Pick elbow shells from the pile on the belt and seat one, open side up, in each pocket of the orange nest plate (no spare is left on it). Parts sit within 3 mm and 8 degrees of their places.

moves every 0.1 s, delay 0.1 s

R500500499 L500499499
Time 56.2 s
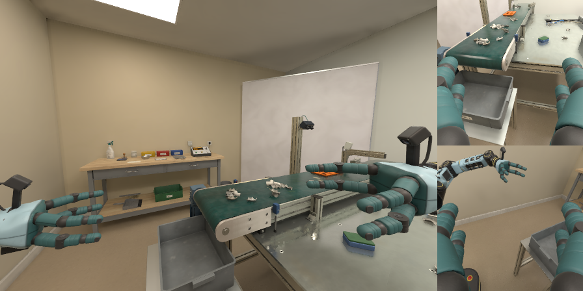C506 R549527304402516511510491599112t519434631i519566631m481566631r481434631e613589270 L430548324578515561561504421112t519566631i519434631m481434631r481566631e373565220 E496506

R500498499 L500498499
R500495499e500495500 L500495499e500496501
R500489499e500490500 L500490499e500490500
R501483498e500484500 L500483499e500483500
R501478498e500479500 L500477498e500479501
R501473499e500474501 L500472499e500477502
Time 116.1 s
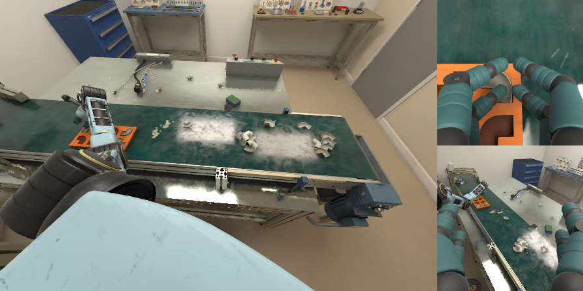C555 R587504269425516564563491577112t519434631i519566631m481566631r481434631e621566205 L342625370429570508511500599005t519511630i519490630m481489630r481510630e418594299 E530555

L541471501500523500500t500503500m500496500
L558477502500529500500
L571487502500532499500e516528466
L576493502499534499500e515525465
L578498502499535499500e513521466
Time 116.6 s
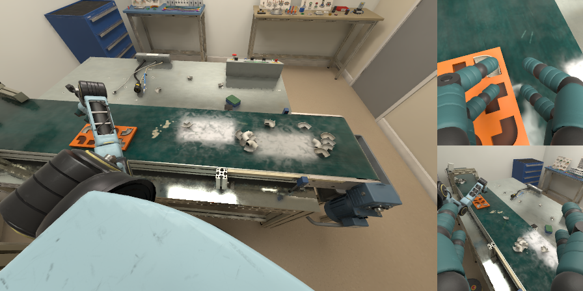C555 R587504269425516564563491577112t519434631i519566631m481566631r481434631e621566205 L356613371434570527538500592026t519521631i519479631m481479631r481521631e422603289 E530555

L579500503499535499500e513517469
L579501503500535499500e511513472
L579501503500535499500e508510475
L579500503500536499500e506507479
L580501503499536499500e504505484
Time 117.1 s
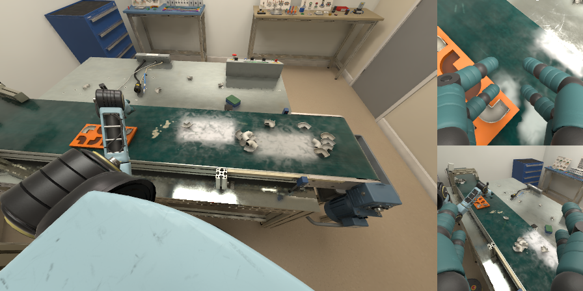C555 R587504269424516564563491577112t519434631i519566631m481566631r481434631e621566205 L389612374455570555577500563026t519521631i519479631m481479631r481521631e427610276 E530555

L580502503499536499500e502503488
L580504503499536499500e501502492
L580507503499536499500e500501495
L579509503500536498500e500500499
L579512503500535498500e499499503
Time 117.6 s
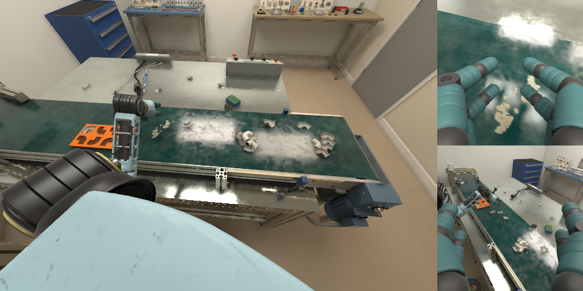C555 R587504269425516564563491577112t519434631i519566631m481566631r481434631e620566205 L423613375487571569598501517026t519521631i519479631m481479631r481521631e428612271 E530555

L577514502500535498500
L572514502500533499500
L564514501499530499500
L551511500500524499500
L537508500500518499500
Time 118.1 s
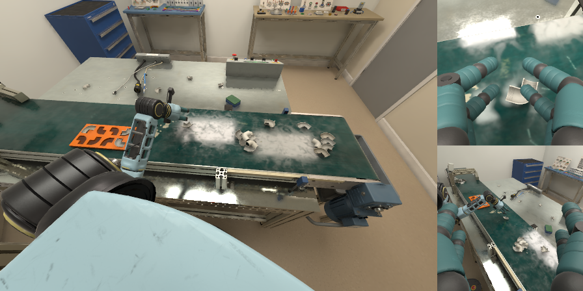C555 R587504269425516564563491577112t519434631i519566631m481566631r481434631e620566205 L459619377524572565594501465026t519521631i519479631m481479631r481521631e428611274 E530555

L522505500500511499500
hold
L503501499
hold
hold
